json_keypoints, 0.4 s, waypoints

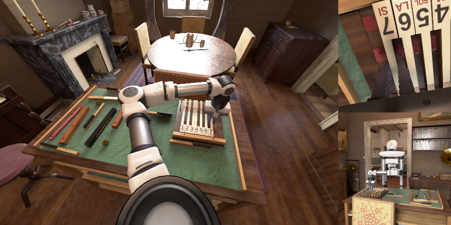R 657 -235 59, 0 -1 -100, 20 98 -1, 13. Base. Head -1 47. Camera 249 -1 573, 68 -1 -74, -2 -100 0
{"arm": {"points": [656.4, -233.9, 179.0, 653.3, -250.7, 59.1, 659.9, -218.7, 58.9]}, "base": [0.0, 0.0, 0.000], "head": [-0.018, 0.829]}

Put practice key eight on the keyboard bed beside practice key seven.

{"arm": {"points": [657.3, -234.8, 178.1, 652.0, -257.5, 58.1, 661.3, -211.9, 58.1]}, "base": [0.1, 0.4, 0.000], "head": [-0.015, 0.827]}
